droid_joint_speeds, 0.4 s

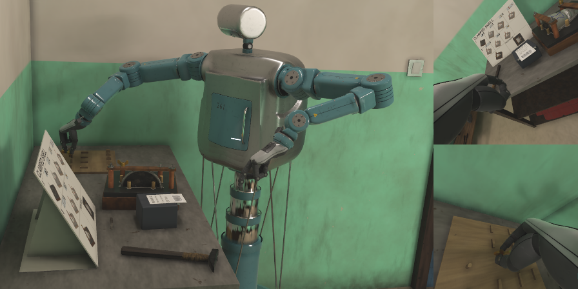R joints 71 66 -87 88 43 -79 108, 485 -523 909, 1 -1 -100, 28 -96 1, 5, tips 15 32 124, 16 58 126, 7 44 64. L joints 33 97 -49 131 61 -37 33, 379 359 988, 0 0 -100, -95 30 0, 0, tips 33 -78 95, 29 -110 121, 5 -40 64. Torso joints 358. Base. Camera 1661 1331 1535, -72 -65 -26, -68 73 6

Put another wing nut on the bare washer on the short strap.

[-0.03, 0.21, -0.01, 0.43, -0.14, 0.28, -0.37, 1.00, 0.000, 0.000, 0.000, 0.000, 0.000, 0.000, 0.000, 0.000, 0.003, 0.00, 0.00, 0.00, 0.00, 0.00, 0.00, 0.00, 1.00, 0.000, 0.000, 0.000, 0.000, 0.000, 0.000, 0.000, 0.000, 0.000, 0.000, 0.000, 0.000, 0.000]
